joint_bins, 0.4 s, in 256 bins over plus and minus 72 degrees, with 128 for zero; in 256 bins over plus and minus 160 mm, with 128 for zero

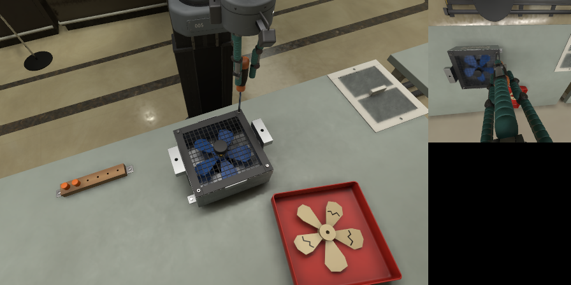R joints -66 86 6 125 -15 57 92, 373 57 254, 0 0 -100, -80 60 0, 33. Torso joints 869. Base. Camera 807 -63 687, -50 4 -86, 15 99 -4

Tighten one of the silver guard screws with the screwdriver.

133 121 125 132 128 127 41 48 128 128 128 128
